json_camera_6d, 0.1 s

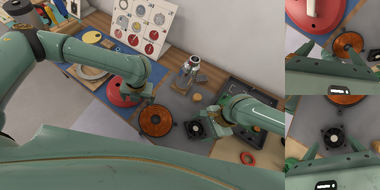R 255 146 533, -25 49 83, -15 -87 47, 94. L -21 24 530, 0 47 88, 98 16 -9, 110. Base. Camera 587, 0 -47 -88
{"right": {"position": [0.255, 0.146, 0.533], "rotation": [-0.956, 0.008, -0.292, -0.151, -0.869, 0.471], "gripper": 0.094}, "left": {"position": [-0.021, 0.024, 0.530], "rotation": [0.185, -0.865, 0.466, 0.983, 0.163, -0.088], "gripper": 0.110}, "base": [0.000, 0.000, 0.000]}

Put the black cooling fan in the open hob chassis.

{"right": {"position": [0.252, 0.147, 0.540], "rotation": [-0.956, 0.008, -0.292, -0.151, -0.869, 0.471], "gripper": 0.094}, "left": {"position": [-0.021, 0.024, 0.530], "rotation": [0.185, -0.866, 0.465, 0.983, 0.163, -0.087], "gripper": 0.110}, "base": [0.000, 0.000, 0.000]}
